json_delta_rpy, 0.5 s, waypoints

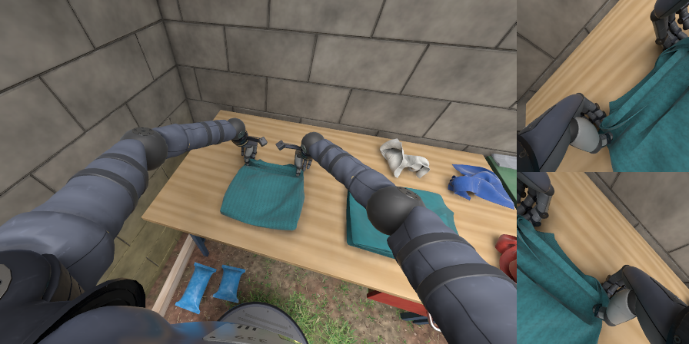R 686 0 819, -19 -3 -98, 97 15 -19, 15, tips 16 29 125, 21 60 126, 4 57 126, -13 60 122, -28 60 109. L 688 212 818, -20 4 -98, -96 19 21, 14, tips 15 -30 125, 21 -59 126, 4 -59 126, -12 -58 122, -28 -60 109. Base. Head 15 50. Camera 124 20 1452, 62 17 -77, 26 -97 0

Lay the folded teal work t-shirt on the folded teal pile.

{"right": {"position": {"x": -5.5, "y": -0.5, "z": -2.6}, "rotation": {"roll": 0.0, "pitch": 2.2, "yaw": 0.0}, "grip": 0.00, "thumb": {"thumb_x": -1.0, "thumb_y": 0.5, "thumb_z": 0.0}, "index": {"index_x": 0.3, "index_y": -13.3, "index_z": -1.4}, "middle": {"middle_x": 0.1, "middle_y": -11.2, "middle_z": -0.4}, "ring": {"ring_x": 0.0, "ring_y": -11.7, "ring_z": 0.1}, "little": {"little_x": -0.2, "little_y": -9.8, "little_z": 0.1}}, "left": {"position": {"x": -5.0, "y": 1.9, "z": -2.1}, "rotation": {"roll": 0.6, "pitch": 2.0, "yaw": 0.0}, "grip": 0.00, "thumb": {"thumb_x": -0.8, "thumb_y": -8.6, "thumb_z": -0.6}, "index": {"index_x": 0.2, "index_y": 11.9, "index_z": -1.3}, "middle": {"middle_x": -0.1, "middle_y": 11.4, "middle_z": -0.6}, "ring": {"ring_x": -0.1, "ring_y": 10.6, "ring_z": -0.8}, "little": {"little_x": 0.8, "little_y": 9.9, "little_z": 0.1}}, "base": {"forward": -0.1, "left": 0.0, "turn_left": 0.0}}
